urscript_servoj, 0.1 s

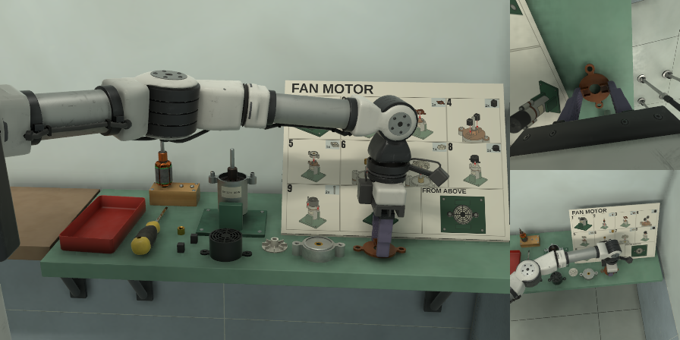R joints 38 87 96 42 87 84 10, 597 -595 22, 0 1 -100, -100 0 0, 48. Torso joints 627. Camera -285 -422 472, 94 5 -34, 6 -100 0
servoj([0.6669, 1.5186, 1.6831, 0.7305, 1.5222, 1.4635, 0.1751])
rq_move(145)
set_torso([0.627])

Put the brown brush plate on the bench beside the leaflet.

servoj([0.6680, 1.5100, 1.6862, 0.7275, 1.5255, 1.4535, 0.1770])
rq_move(153)
